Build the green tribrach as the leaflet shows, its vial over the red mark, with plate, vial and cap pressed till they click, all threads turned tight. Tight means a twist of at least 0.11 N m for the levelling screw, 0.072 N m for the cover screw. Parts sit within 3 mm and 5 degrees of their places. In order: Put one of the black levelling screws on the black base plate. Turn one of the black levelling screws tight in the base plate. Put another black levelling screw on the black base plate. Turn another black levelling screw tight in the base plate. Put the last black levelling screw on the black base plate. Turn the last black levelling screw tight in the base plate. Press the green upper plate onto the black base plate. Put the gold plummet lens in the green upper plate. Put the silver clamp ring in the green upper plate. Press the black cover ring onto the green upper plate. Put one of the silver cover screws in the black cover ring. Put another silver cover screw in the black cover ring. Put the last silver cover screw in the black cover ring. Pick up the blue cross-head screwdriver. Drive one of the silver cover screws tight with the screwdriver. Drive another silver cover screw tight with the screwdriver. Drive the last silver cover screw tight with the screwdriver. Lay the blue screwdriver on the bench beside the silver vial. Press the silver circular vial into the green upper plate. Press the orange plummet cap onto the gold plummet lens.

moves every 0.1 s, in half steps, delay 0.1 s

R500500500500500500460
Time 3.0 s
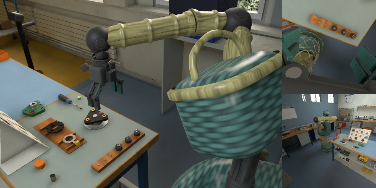C532 R461630448500600500559500581112e579571475

R502512500500492500460
R504532503500480500460
R505558507500456500460
R509580509500428500474e502556537
R512588512500410500500e503570543
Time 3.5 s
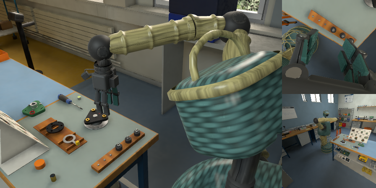C532 R462642450500600500528500596046e579578480

R513588510500402500500e504568539
R511586510500402500500e505562533
R511586510500402500500e505562531
R513582508500414500500e506556525
R511576508500432500500e505546519
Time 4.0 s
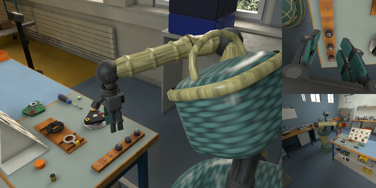C532 R465664453501600500448501585046e580593488

R507558505500454500500e504536515
R506538503502476500500e503520509
R504522503
R500508500500498502500
hold
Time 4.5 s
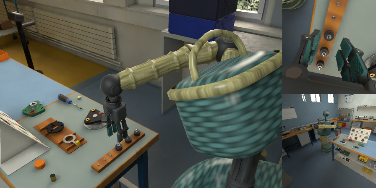C532 R467676454500600500425500566046e580601491

hold
R500498498
hold
hold
R500498498
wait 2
R498502500
R498516500
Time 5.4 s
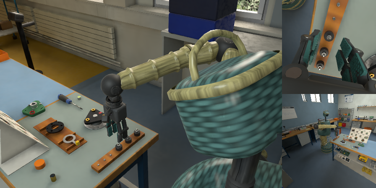C532 R467676454500600500425500566046e581601491

R500534500
R500548500
R500556500
R500550500e489518506
R500536500e491516505
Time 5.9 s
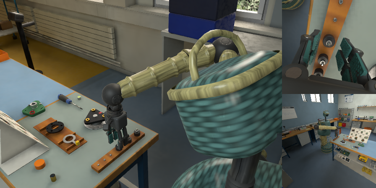C532 R467689454500600500425500566046e578604493

R500526498e493510503
R500518498e494506501
Re496504501
R500502500500500498500
R500500500500500498460
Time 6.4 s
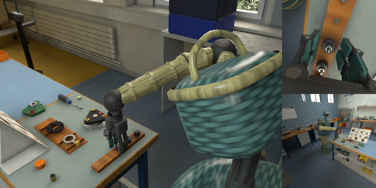C532 R467693454500600500425500566046e577606493

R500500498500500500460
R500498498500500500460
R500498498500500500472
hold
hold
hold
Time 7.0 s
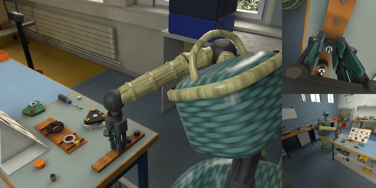C532 R467693454501600500425501566027e577606493

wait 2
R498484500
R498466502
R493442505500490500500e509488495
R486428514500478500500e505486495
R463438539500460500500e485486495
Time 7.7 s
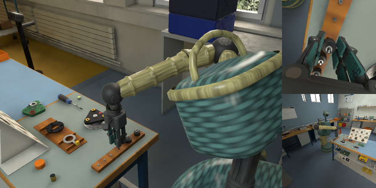C532 R465682456500600500419500559028e579603492

R441460561500442500500e464492500
R429476574500430498500e451500504
R429484576502422500500e447504504
R429486574502420502500e447508504
R431486574502420502500e447506502
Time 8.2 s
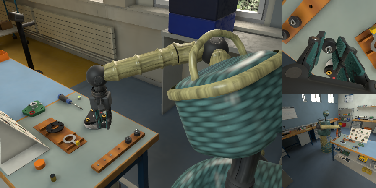C532 R447674475501600499400501496027e566603493

R431488576502422500500e443508501
R429488574502428500500e439512500
R434488568502442502500e443510499
R444490558502456502500e452504496
R461492542502472502500e464502496
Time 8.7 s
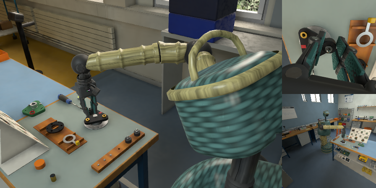C532 R429671494501600499420500440027e550605492

R475496526502488500500e476504498
R488498512502496500500
hold
hold
R500512498
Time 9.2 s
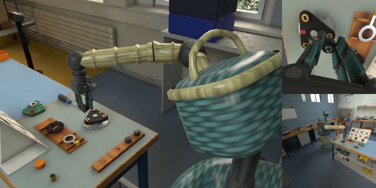C532 R426671498500600500424500435027e546605492

R498530498
R498540500
R498542500
R500538498
R500530498
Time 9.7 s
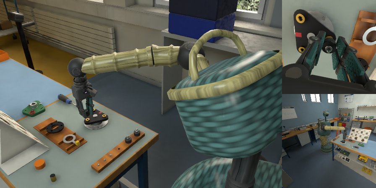C532 R426681498501600500424500435027e545608493

R500518498e501514504
R500512498
R500512500
R500514498500500500500
R500514498
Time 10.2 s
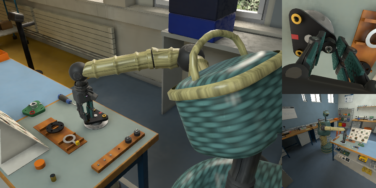C532 R426684498500600500424500435027e546610493

hold
hold
R500506498500542500500
R500506498500584500500e499488496
R500506498498600500500
R500506498500600500500e499488496
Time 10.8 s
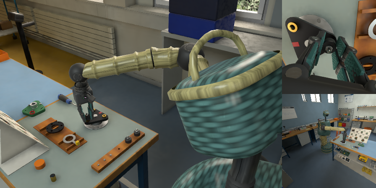C532 R426685498500600501408500462027e545609493

R500506498500600500500
R500506498500600502500e499486496
R500506498500600502500
R500506498500600502500e497484493
R500506498500602500500
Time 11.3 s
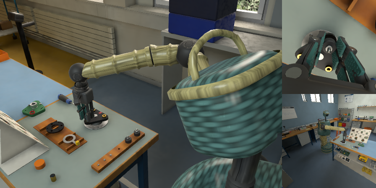C532 R426685498500600500420500561027e544603491

R500506498500606500500e497480491
R500506498500606500500
R500506498500604500500e497480491
R501506496502606500500
R501506496502606500500e496478489
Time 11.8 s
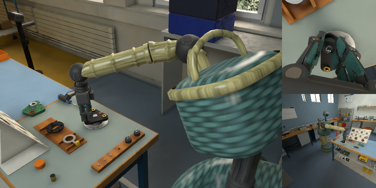C532 R426685498500600500507500600027e542597488

R501506496500606500500
R501506496500606500500e492474487
R501506496500606500500
R501506496500606500500e489470482
R501506496500604500500
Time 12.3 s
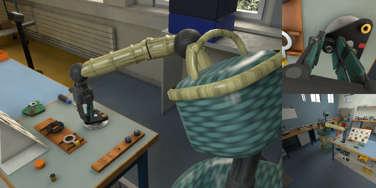C532 R426685498500600500588500547027e540589484

R501506496500604500500e487472482
R501506496500606500500
R501506496500606500500e483468477
R501506496500606500500
R501506496500606500500e480466472
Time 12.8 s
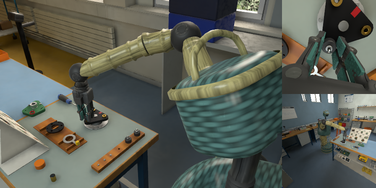C532 R426685498500600500592500460027e536582479

R501506496500578500500
R501506496500534500500
hold
R501506496500502500500
hold
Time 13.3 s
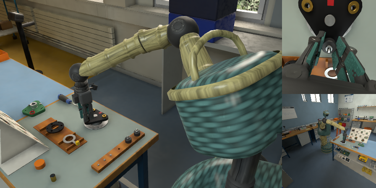C532 R426685498500600500557500418027e533577475

R501506496500500500511
R501504496
R500500498
R500494500500472500500
R500496498500426500500e517526523
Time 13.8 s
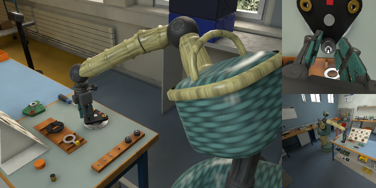C532 R426685498500600500559500419038e534577475

R498500500500400500500e523540532
R500500502500394500500
R500500500500394500500e518536525
R498498498500394500500
R500500498500396500500e515532521
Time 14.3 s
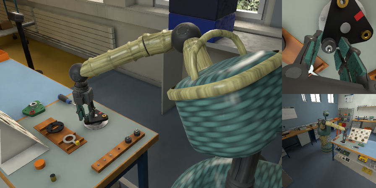C532 R426685498500600500600500492038e538585481

R500500500500398500500
R502502500500398500500e511532518
R498498498500398500500e511532518
R500500498500398498500
R500500500500396500500e508526513
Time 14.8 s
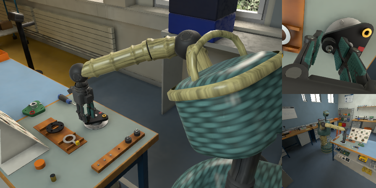C532 R426685498500600500561500579038e542594486

R500500498500396500500
R500500498500398500500e508528513
R498498498500398500500
R500500500500398500500e504524511
R500500500500396500500
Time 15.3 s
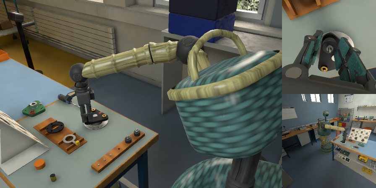C532 R426685498500600500458500591038e544602490

R500502498500396500500e505524509
R500498498500398500500
R500500500500398500500e505518507
R498498500500398500500e503522509
R500500498500398498500
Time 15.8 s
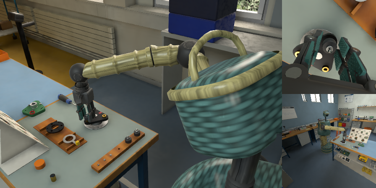C532 R426685498500600500401500514038e545608493

R500500498500398500500e503518507
R500500498500410500500
R500500500500428500500
R498500500500456500500e502510502
R498498498500484500500
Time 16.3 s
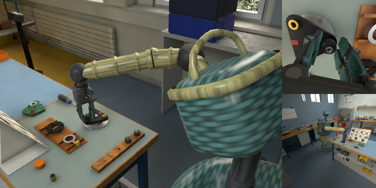C532 R426685498500600500420500441038e545610493

hold
R500498500500500500462
hold
hold
hold
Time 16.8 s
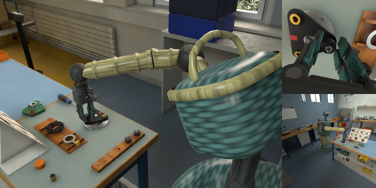C532 R426685498500600500424500435028e545611494

R500500498502502500500
R500500498502532500500
R500500498500572500500e498492498
R500500498500592500500
R500500498500598500500
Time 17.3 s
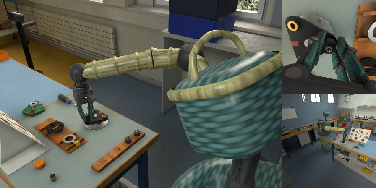C532 R426685498500600500406500466027e545609493

R500500498500600500500e497482493
R500500498500600500500
R500500498500600500500e497488495
R500500498500600500500
R502500498500600500500
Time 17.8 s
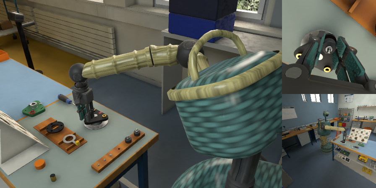C532 R425685498500600500413500549027e544605492

R502500498500602500500e497480491
R502500498500602500500
R502500498500604500500e495478491
R502500498500604500500
R503500496500604498500e492476489
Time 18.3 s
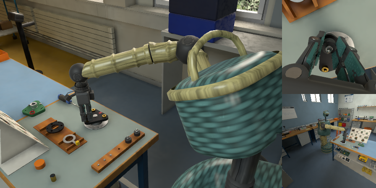C532 R425685498500600500502500600027e543598488

R503500496500604498500
R503500496500604500500e492474487
R503500496500604500500
R503500496500604500500e488472484
R501500496498604500500
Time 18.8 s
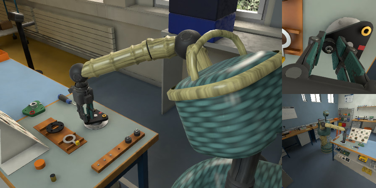C532 R426685498499600500580500560027e541592485

R501500496498604500500e487472482
R501500496500604500500
R501500496500604500500e485468477
R501500496500604500500
R501500496500606500500e480466474
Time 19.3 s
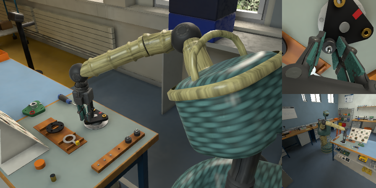C532 R426685498500600500590500456027e536581478

R501500496500588500500
R501500496500546500500
hold
hold
R501500496500500500511
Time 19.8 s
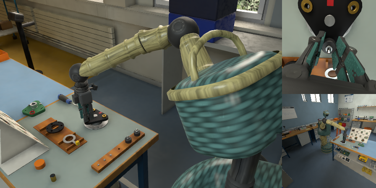C532 R426685498500600500557500418027e534577475

hold
hold
hold
R498498498500496500500
R498498498500462500500e510516514
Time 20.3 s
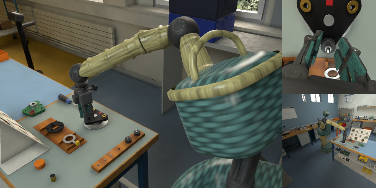C532 R426685498500600500557500418038e534577475

R500500500500418500500
R502502502500396500500e522538530
R500500500500392500500
R500500498500394500500e516536525
R498500498500396500500
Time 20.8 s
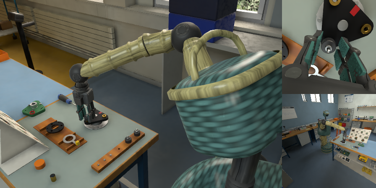C532 R426685498500600500599500486038e539586482

R500500500500398498500e513534520
R500500500500398498500
R500500500500398500500e511532518
R500498498500396500500
R500500498500398500500e510528514
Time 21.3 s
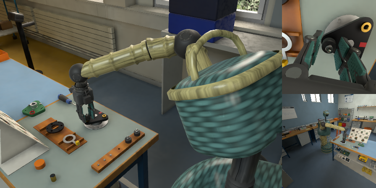C532 R426685498500600500566500575038e542595487

R498500498500398500500
R500500500500396498500e506526513
R500498500500398500500
R500500500500398500500e506524511
R500500498500396500500
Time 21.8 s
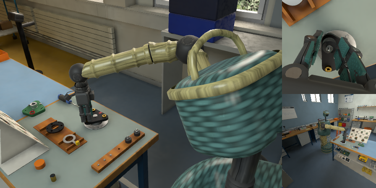C532 R426685498500600500473500596038e544601490

R500500498500396498500e505524509
R500500498500398498500
R500500500500398500500e505518507
R500498500500396500500
R500498498500396500500e505518507
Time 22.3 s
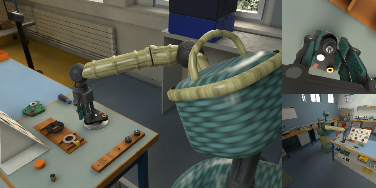C532 R426685498500600500405500530038e545607492

R498500498500398500500
R498502500500400500500e503520507
R500498500500414500500
R502498498500434500500
R500498498500462500500e499512504
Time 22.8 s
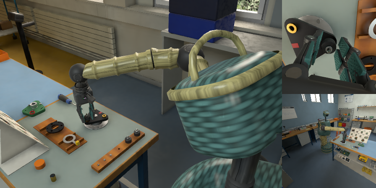C532 R426685498500600500417500444038e546610494

hold
hold
R500500498500500500462
hold
hold
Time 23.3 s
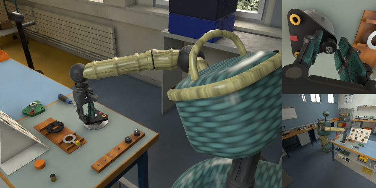C532 R426685498500600500424500435032e546612494

R500498500
R500498500500506500500
R500498500500540500500
R500498500500578500500
R500498500502594500500e497486495
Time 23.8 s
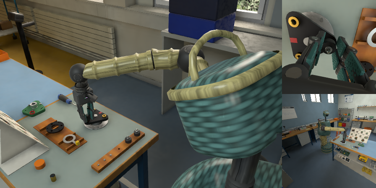C532 R426685498500600500412500452027e545610493

R500500500502600500500
R500498500500600500500e497482493
R500498500500598500500
R502498500500598500500e497482493
R502498498500600500500
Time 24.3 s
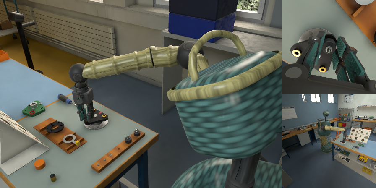C532 R425685498500600500406500535027e545606492

R502498498500600500500e497482493
R502500498500602498500
R502500498500604498500e493480491
R502500498500606500500
R502500498500604500500e494476489
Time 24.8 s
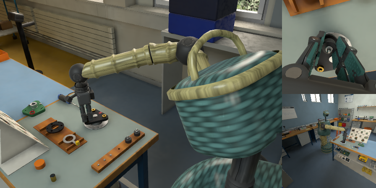C532 R425685498500600500486500599027e543599489

R503500496500604498500e492478489
R503500496500604498500
R503500496500604500500e490472486
R503500496500604498500
R503500496498604500500e488472484
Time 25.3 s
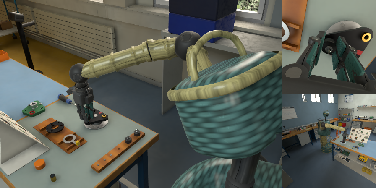C532 R425685498499600501569500572027e542594486

R501500496498604500500e490474484
R501500496500604500500e487470482
R501500496500604500500
R501500496500604500500e483468477
R501500496500604500500
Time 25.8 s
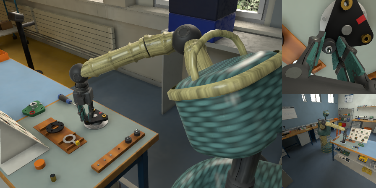C532 R426685498500600500596500471027e537584480

R501500496500604500500e482466475
R501498496500580500500
R501498496500538500500
hold
hold
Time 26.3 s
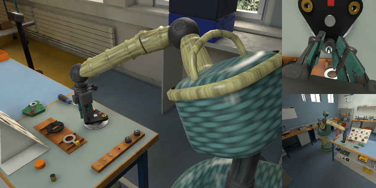C532 R426685498500600500556500417027e534578476

R499498496500498500511
hold
hold
R500500498
R500500500500492500500
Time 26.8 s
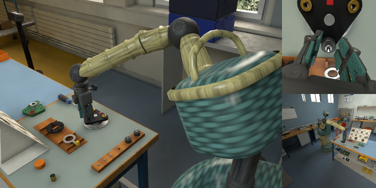C532 R426685498500600500557500418038e534578476

R500500500500454500500e512520516
R500500498500414500500
R502500500500396500500e520536528
R500500500500392500500e518538527
R500500498500394498500e514538525
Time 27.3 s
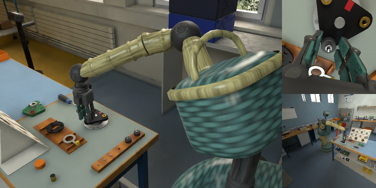C532 R426685498500600500595500470038e538585481

R498500498500396498500
R498500500500396500500e511530518
R500500500500398500500
R500498500500398500500e511532518
R500500498500396498500
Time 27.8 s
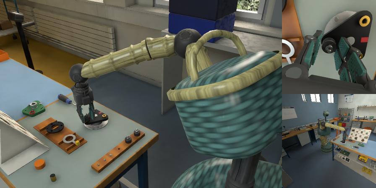C532 R426685498500600500583500556038e541592485

R500500498500396498500e508528513
R500500498500396500500
R500500500498398500500e508524511
R500498500500398500500
R498500498500398500500e504524511
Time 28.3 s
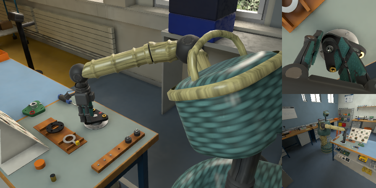C532 R426686498500600500489500599038e544601490

R498498498500396500500
R500500500500396498500e505524509
R500500500500398500500
R500500500500398500500e505518507
R500498498500396500500
